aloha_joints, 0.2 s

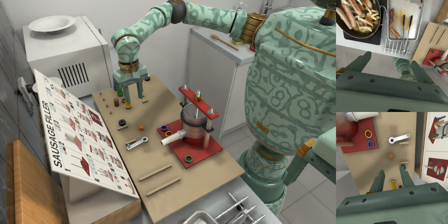R joints 108 44 -109 78 -105 98 -95, 542 -295 218, 1 7 -100, 99 12 1, 41. L joints 136 46 -115 81 162 -127 77, 477 324 412, 0 0 -100, 0 -100 0, 110. Torso joints 418. Base. Camera 741 336 730, -35 -65 -67, -88 48 -1
[2.382, 0.806, -2.002, 1.420, 2.832, -2.224, 1.345, 1.00, 1.890, 0.766, -1.897, 1.370, -1.830, 1.710, -1.655, 0.38, 0.418, 0.000, 0.000, 0.000]

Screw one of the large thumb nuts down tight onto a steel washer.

[2.381, 0.806, -2.002, 1.419, 2.833, -2.225, 1.344, 1.00, 1.776, 0.705, -1.914, 1.187, -1.832, 1.617, -1.802, 0.38, 0.418, 0.000, 0.000, 0.000]
